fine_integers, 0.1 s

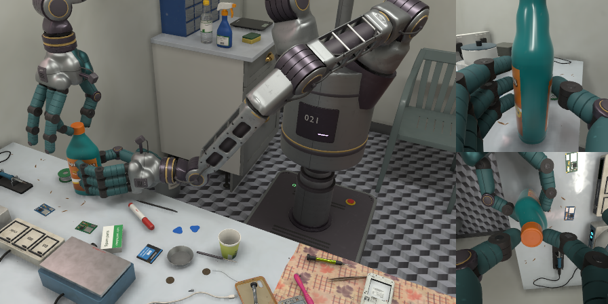R 745 -589 256, 1 -1 -100, 99 -10 1, 32, tips 0 -32 231, 37 124 232, 0 28 234, -37 124 232. L 740 -574 102, 38 -92 0, -92 -38 0, 55, tips 0 43 231, 37 -40 234, 0 -40 234, -37 -40 235. Camera 1512 293 873, -75 -37 -55, -45 89 1
74516,-58858,25644,23244,20982,44,3153,0,-3171,23093,3685,12448,23161,0,2812,23362,-3685,12445,23154,73964,-57402,10150,14946,-9976,14943,5451,0,4265,23112,3685,-4029,23446,0,-4016,23448,-3685,-3999,23454

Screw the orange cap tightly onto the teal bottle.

74401,-58736,25474,27462,15265,11,1666,0,-882,22252,3685,12500,23171,0,-536,22043,-3685,12499,23163,74016,-57442,10185,14977,-9964,14947,3994,0,1690,22314,3685,-2548,23102,0,-2685,23092,-3685,-2614,23126
